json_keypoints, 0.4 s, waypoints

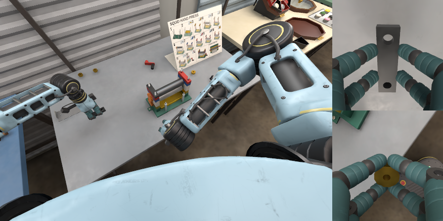R 304 -68 129, 41 0 -91, -55 -80 -25, 0, tips 19 -8 130, 19 8 130, -19 8 130, -19 -8 131. L 484 281 91, 0 0 -100, 90 43 0, 19, tips 18 18 130, 19 -18 130, -19 -18 130, -19 18 130. Base. Camera 117 -12 673, 46 -10 -88, -21 -98 0
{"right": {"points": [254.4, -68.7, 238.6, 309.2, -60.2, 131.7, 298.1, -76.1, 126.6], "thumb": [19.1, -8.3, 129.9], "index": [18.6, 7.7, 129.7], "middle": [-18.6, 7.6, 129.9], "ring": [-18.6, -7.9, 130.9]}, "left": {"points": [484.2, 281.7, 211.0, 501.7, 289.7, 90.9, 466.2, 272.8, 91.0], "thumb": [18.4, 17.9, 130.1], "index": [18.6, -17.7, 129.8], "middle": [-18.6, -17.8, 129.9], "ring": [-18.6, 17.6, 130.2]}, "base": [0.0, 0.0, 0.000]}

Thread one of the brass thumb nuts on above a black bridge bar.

{"right": {"points": [252.8, -69.3, 239.6, 307.6, -60.7, 132.7, 296.2, -77.3, 127.5], "thumb": [19.0, -8.0, 130.2], "index": [18.6, 8.4, 130.2], "middle": [-18.6, 8.1, 130.3], "ring": [-18.6, -8.0, 130.7]}, "left": {"points": [482.4, 281.2, 212.2, 492.9, 285.9, 92.1, 471.4, 275.7, 92.2], "thumb": [18.5, 11.8, 128.1], "index": [18.6, -7.0, 125.9], "middle": [-18.6, -7.2, 126.1], "ring": [-18.6, 5.8, 125.8]}, "base": [7.4, 2.3, -0.013]}
